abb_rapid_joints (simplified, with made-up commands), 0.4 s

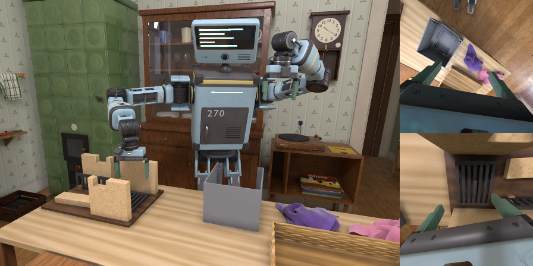R joints 97 74 -98 100 -94 73 35, 427 -455 137, -1 2 -100, -15 -99 -2, 110. L joints 121 27 -71 88 103 -116 66, 470 139 476, 0 0 -100, 0 100 0, 110. Torso joints 478. Base. Camera 1394 -277 543, -97 10 -22, 10 99 2
T_ROB_R: MoveAbsJ [97.4,74.1,-98.3,99.7,-94.3,73.5,34.7], v10, fine, tool0;
T_ROB_R: g_MoveTo 110.0;
T_ROB_L: MoveAbsJ [121.2,26.9,-71.0,87.9,103.2,-115.6,66.3], v10, fine, tool0;
T_ROB_L: g_MoveTo 110.0;
Set_torso [477.8];
Set_base [0.0,0.0,0.0];

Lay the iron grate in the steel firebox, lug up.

T_ROB_R: MoveAbsJ [94.7,76.1,-99.0,98.8,-96.8,70.9,44.7], v100, fine, tool0;
Set_base [-0.2,-0.2,0.0];
